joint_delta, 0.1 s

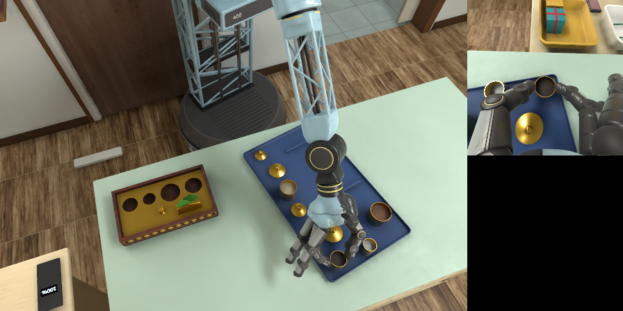R joints 18 57 3 78 128 -4 -40, 1003 -298 58, 64 -23 -73, -30 -95 4, 36, tips 0 -31 176, 30 118 162, 0 28 178, -30 117 164. Torso joints 472. Camera 1080 -630 948, -46 26 -85, 54 84 -3

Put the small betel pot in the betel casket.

R515485523505494484492485t500512497i500492506m500482494r500494505
